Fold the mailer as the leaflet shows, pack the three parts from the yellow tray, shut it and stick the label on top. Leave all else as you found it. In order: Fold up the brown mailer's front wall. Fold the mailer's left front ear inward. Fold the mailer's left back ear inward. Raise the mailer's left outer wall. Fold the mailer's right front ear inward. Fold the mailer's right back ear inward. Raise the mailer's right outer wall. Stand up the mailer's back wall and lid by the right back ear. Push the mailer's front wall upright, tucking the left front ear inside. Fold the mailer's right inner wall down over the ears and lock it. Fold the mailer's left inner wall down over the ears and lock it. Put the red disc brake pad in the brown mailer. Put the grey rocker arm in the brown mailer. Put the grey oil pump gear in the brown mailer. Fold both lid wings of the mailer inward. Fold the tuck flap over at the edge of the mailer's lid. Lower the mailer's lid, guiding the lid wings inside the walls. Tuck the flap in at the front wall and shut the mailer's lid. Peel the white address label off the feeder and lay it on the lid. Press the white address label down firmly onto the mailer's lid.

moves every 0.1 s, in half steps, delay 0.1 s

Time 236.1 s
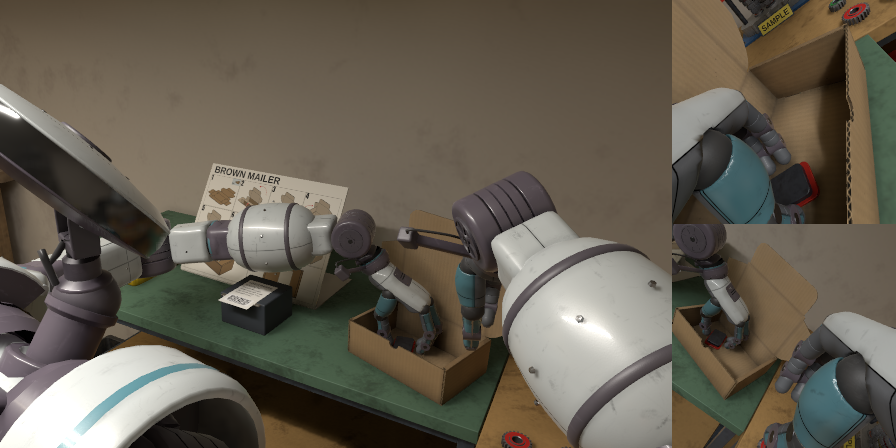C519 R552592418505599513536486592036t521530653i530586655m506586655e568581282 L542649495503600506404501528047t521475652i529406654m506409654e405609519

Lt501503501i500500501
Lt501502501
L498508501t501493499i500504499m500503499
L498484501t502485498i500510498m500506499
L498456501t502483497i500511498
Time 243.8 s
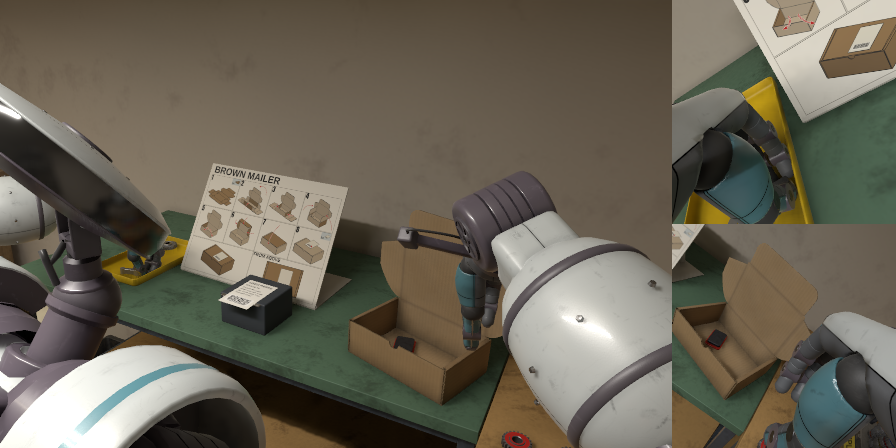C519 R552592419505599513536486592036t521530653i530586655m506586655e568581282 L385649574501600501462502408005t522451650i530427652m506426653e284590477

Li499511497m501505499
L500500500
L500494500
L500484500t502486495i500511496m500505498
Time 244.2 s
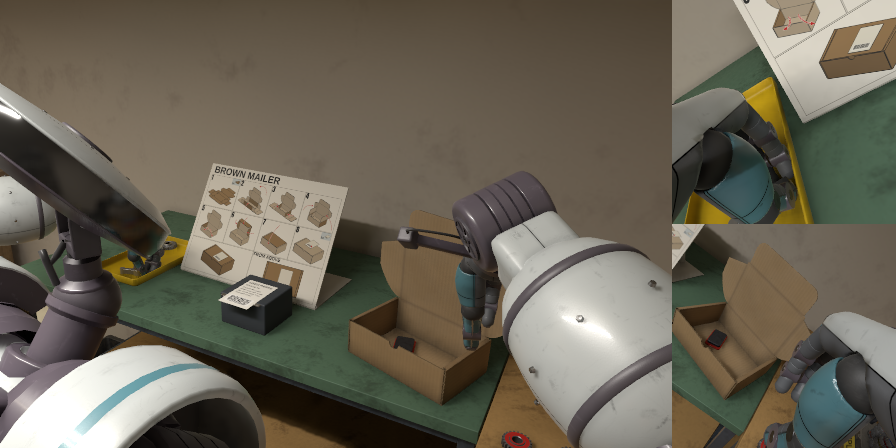C519 R552592419505599513536486592036t521530653i530586655m506586655e568581282 L385649574501600501462502408004t522452650i529428653m506427653e284590477

L502474499t501492498i500507498m500503499
L503464497
L506454495t501491498i500508498
L521454488498502501500t501491497i500506498m500505498
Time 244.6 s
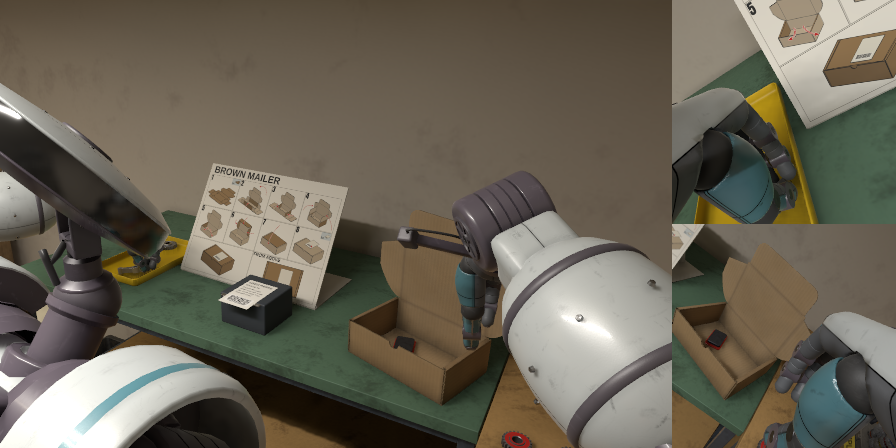C519 R552592419505599513536486592036t521530653i530586655m506586655e568581282 L385644574501600501461501408000t523449650i529432652m506428653e285590477

L545466474500506500500t501490496i500507497m500504499
L567478462500512500500t499510503i500494502m499497502
L551488471t499507504i500497503m500498503
Lt499505503i500498502m500501502
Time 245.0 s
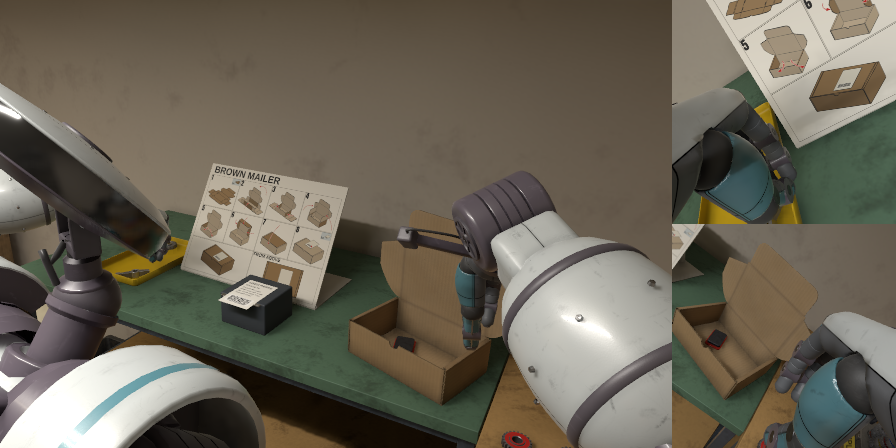C519 R552592419505599513536486592036t521530653i530586655m506586655e568581282 L394636569501600501457501410000t522447650i530431652m506432652e287591480

L502500499t500499502i500503501
Lt500496500i500505500m500505500
Lt500496500i500506500m500504500
Lt500494498i500504498m500501499
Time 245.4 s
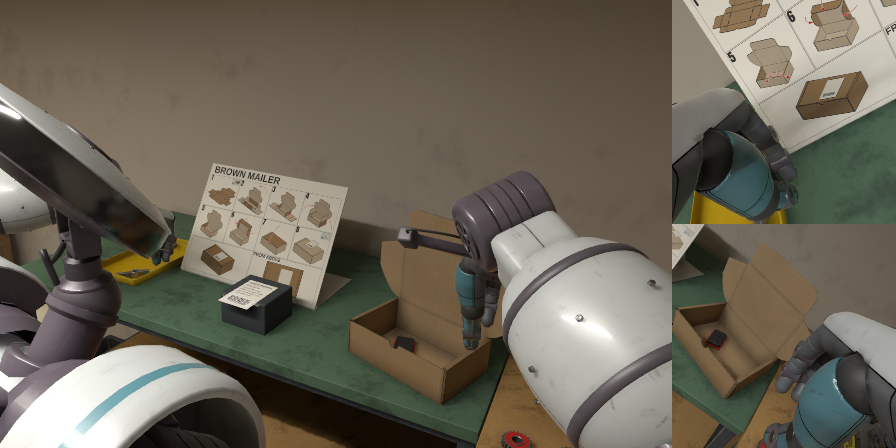C519 R552592419505599513536486592036t521530653i530586655m506586655e568581282 L396636568501600501456501410000t521451653i530431655m506433654e288591481

L500496500500498500500t501493498i500504498m500500499
L494486502500492500500t501501499i500497499m500495500
L487480506500482500500t500513500i500489500m500487501
L473488511500466500500t500518501i500486501m500484501
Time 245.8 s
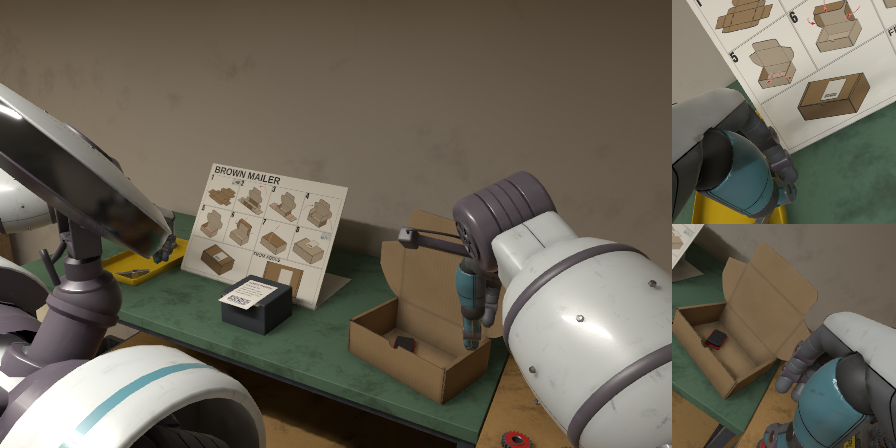C519 R552592419505599513536486592036t521530653i530586655m506586655e568581282 L396635568501600501459501409000t521448652i530433654m506433654e288591481

L463498515500452500500i500488501
L459502516500446500500
L460502517498444501500
L460502517500444503500
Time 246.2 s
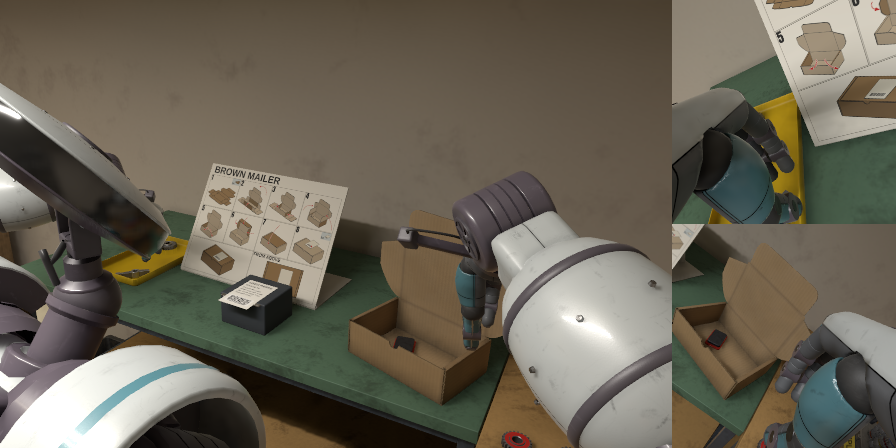C519 R552592419505599513536486592036t521530653i530586655m506586655e568581282 L390633570501600501483501401026t521465653i530419655m506418655e288591482

L460506517500446503500t500501500
L466514515500454503500
L475526510500464503500
L487538506
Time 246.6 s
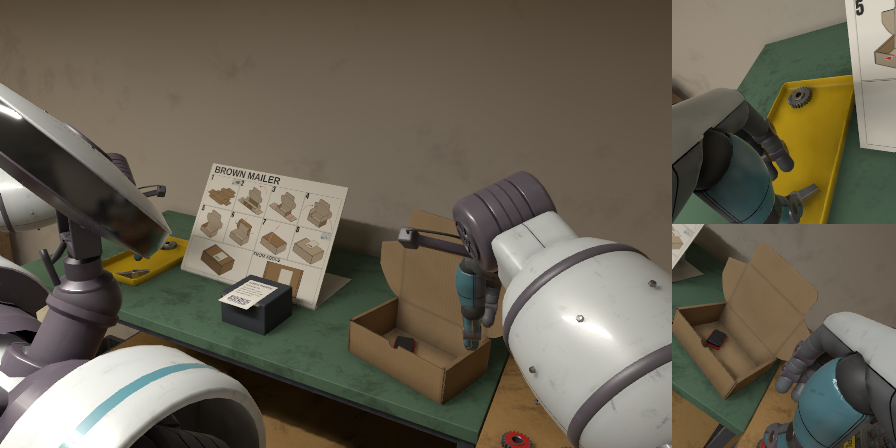C519 R552592419505599513536486592036t521530653i530586655m506586655e568581282 L381634574500600501526501403028t521466653i530418655m506418655e291593485

L494540502501494502500
L498524501
L500508500500500500500
hold
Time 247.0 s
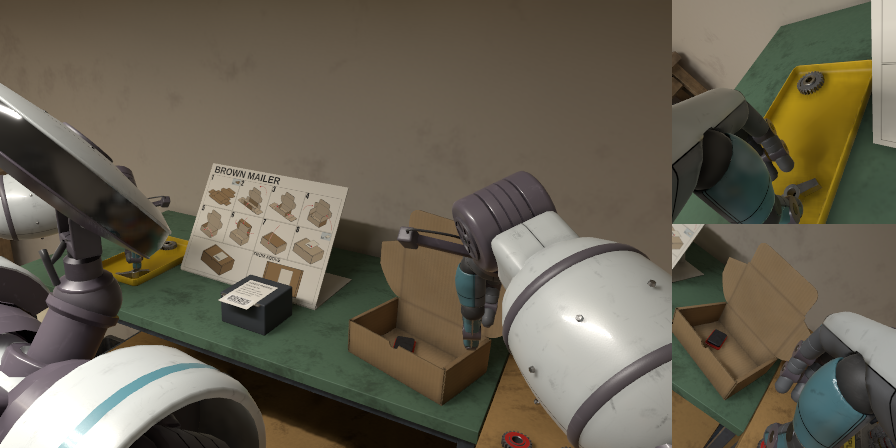C519 R552592419505599513536486592036t521530653i530586655m506586655e568581282 L379641575500600501534501406028t521466653i530418655m506418655e291594485

hold
hold
hold
L498498501
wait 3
L499502498
L498512501
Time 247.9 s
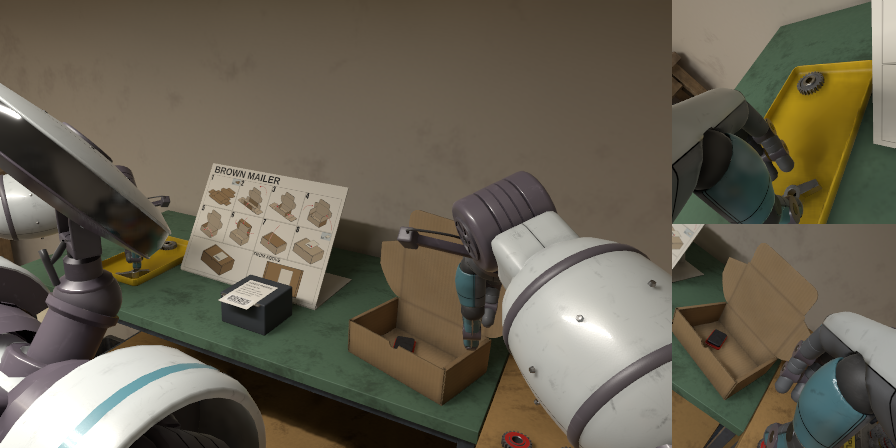C519 R552592419505599513536486592036t521530653i530586655m506586655e568581282 L379641575500600501534501406029t521466653i530418655m506418655e291594485

L497520503
L497526503
L498526501
L500524500
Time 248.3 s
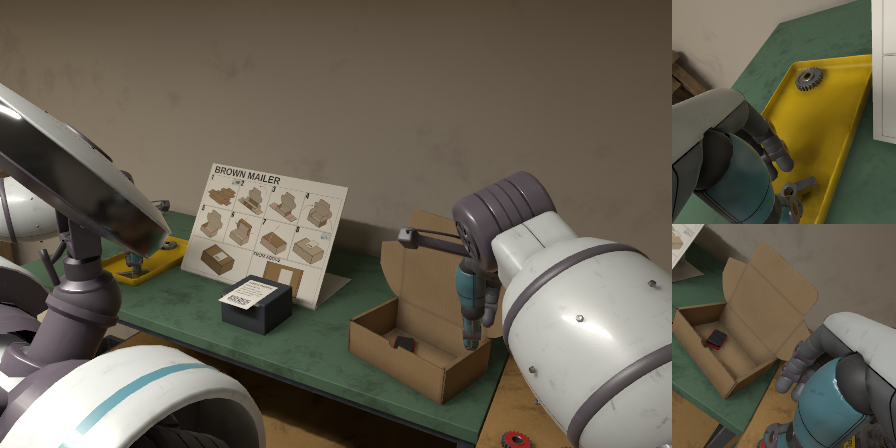C519 R552592419505599513536486592036t521530653i530586655m506586655e568581282 L378644575500600501534501406029t521466653i530418655m506418655e291594485

L500520500
L500516500
L500512500
hold
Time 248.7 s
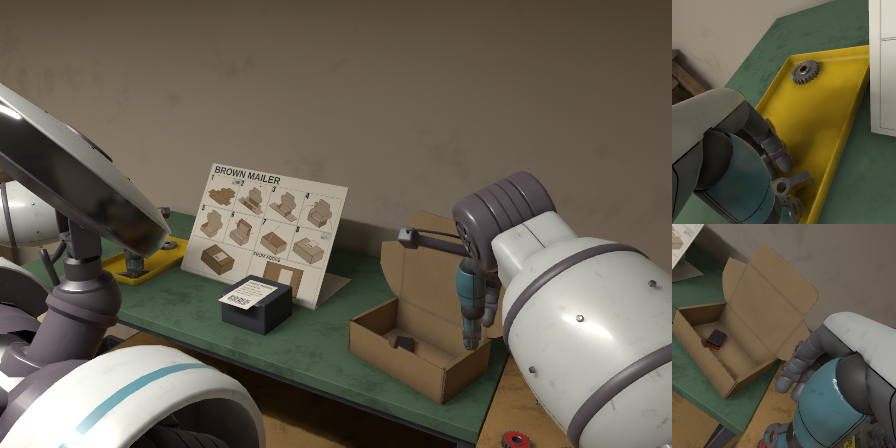C519 R552592419505599513536486592036t521530653i530586655m506586655e568581282 L378648575500600501534501406029t521467653i530418655m506418655e291594485

hold
L500510500
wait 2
Lt500498500i500503500m500503500
Lt500496500i500506500m500505500
Li500506500m500505500
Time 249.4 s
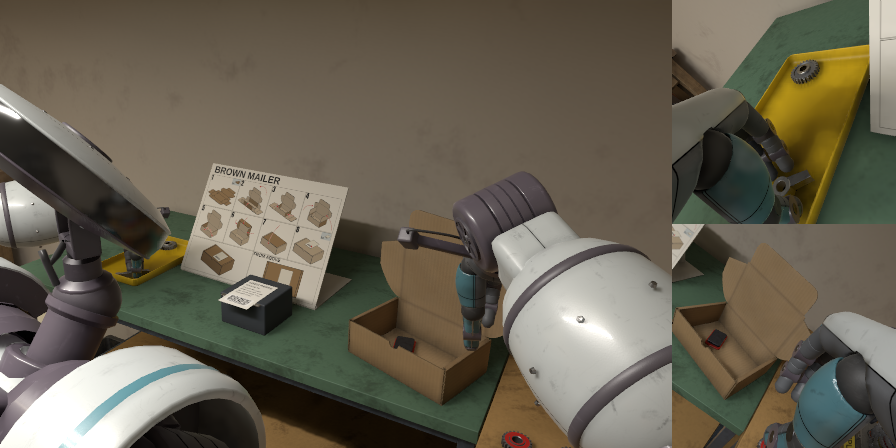C519 R552592418505599513536486592036t521530653i530586655m506586655e568581282 L378648575500600501534501406027t521466653i530418655m506418655e291594485

Lt500495500i500506500m500505500
Lt500495500i500506500m500505500
Lt500495500i500506500m500505500
Lt500493500i500507500m500506500
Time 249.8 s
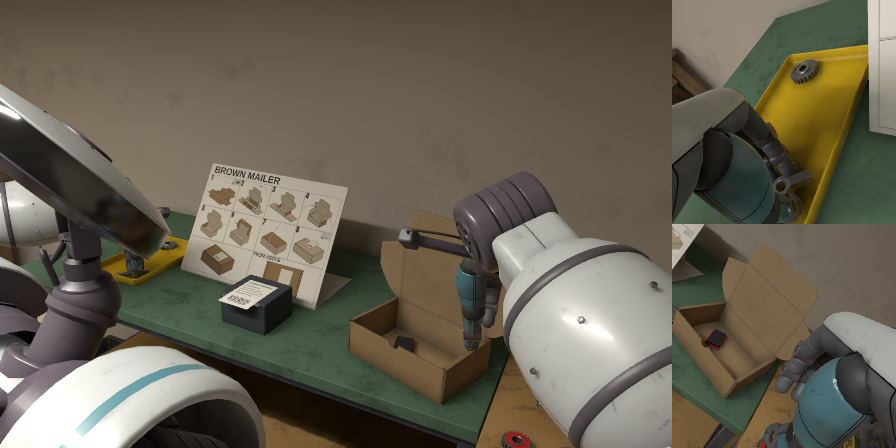C519 R552592418505599513536486592036t521530653i530586655m506586655e568581282 L379648575500600501534501406018t521464654i530426655m506425655e291594485

L498510504t500497499m500506499
Lt501490498i500505498m500502499
Lt502481494i500509495m500503497
Lt503472491i499513494m500505497
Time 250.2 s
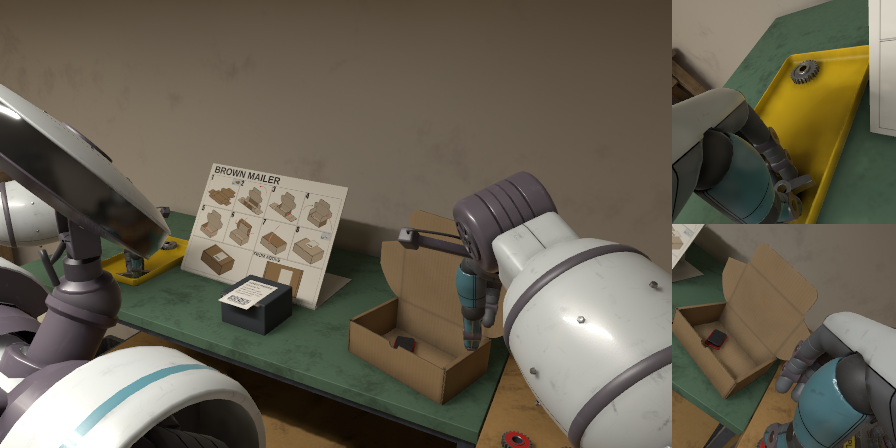C519 R552592418505599513536486592036t521530653i530586655m506586655e568581282 L379648575500600501534501406014t521464654i530431655m506429655e291594485

Li499514494m500506497
Lm501508497
Li499515494
hold
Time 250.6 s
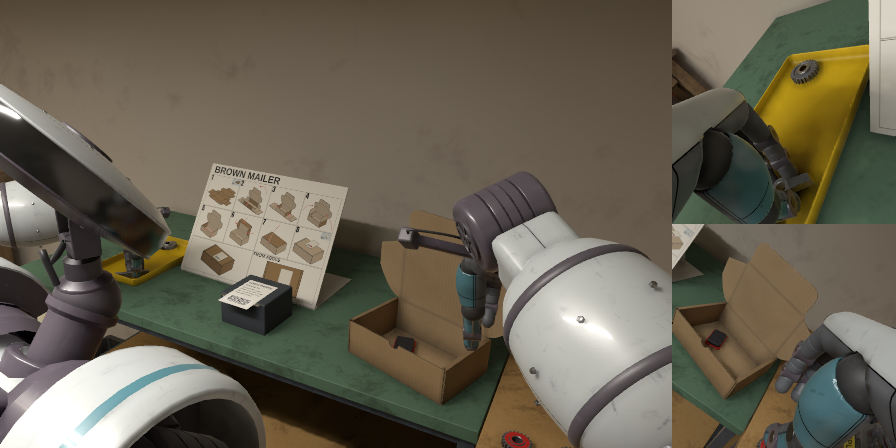C519 R552592418505599513536486592036t521530653i530586655m506586655e568581282 L378648575500600501534501406011t521461653i530431654m506428654e291594485

hold
L500502500
L500494500
L500482500
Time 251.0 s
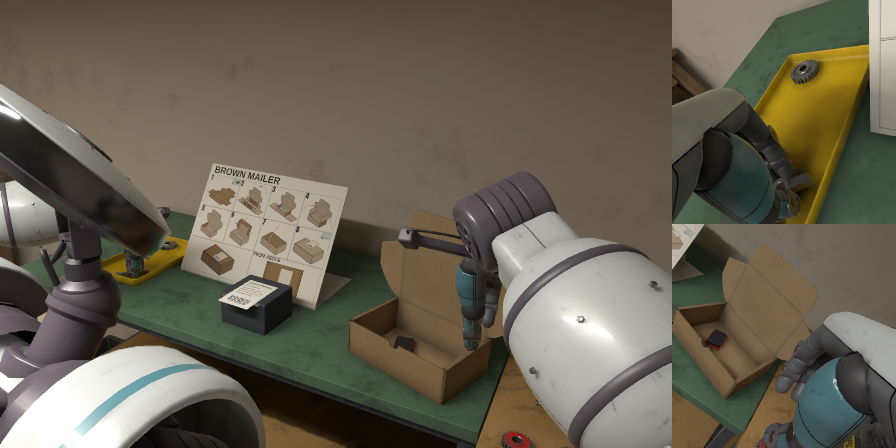C519 R552592419505599513536486592036t521530653i530586655m506586655e568581282 L378648575500600501534501406011t521461653i529431654m506428655e291594485

L500472500t502482495i500511496m500506497
L503458497t502483495
L511450494500502500500t502481495
L532458482500508500500t503479494i500513496m500507497
